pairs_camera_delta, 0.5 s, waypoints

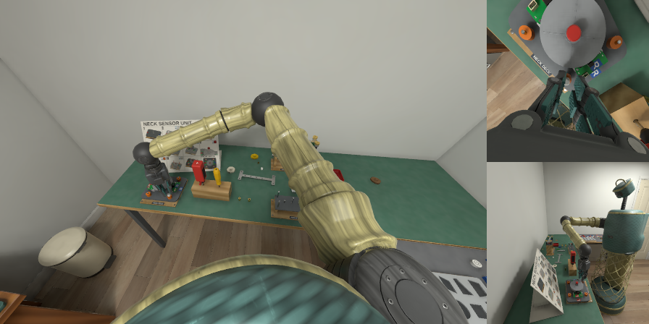R -369 133 780, 0 72 70, 89 -33 33, 18. Base. Head -24 44. Camera 724, 0 -72 -69

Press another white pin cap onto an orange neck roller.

position x=+61 y=-78 z=+31 rotation rx=-0.1 ry=+8.6 rz=+8.2 | base forward=+0 left=+0 turn_left=+0.0
